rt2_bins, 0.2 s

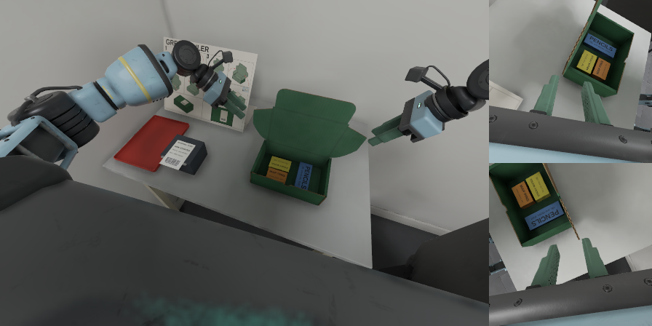R 564 -228 221, 14 41 -90, 95 -31 0, 34. L 596 159 195, 8 -71 -70, -98 -17 6, 34. Base. Head 16 55. Camera 151 20 563, 55 16 -82, 28 -96 0

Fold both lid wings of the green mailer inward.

0 139 133 131 126 128 158 176 140 125 126 111 119 95 175 128 128 128 128 128
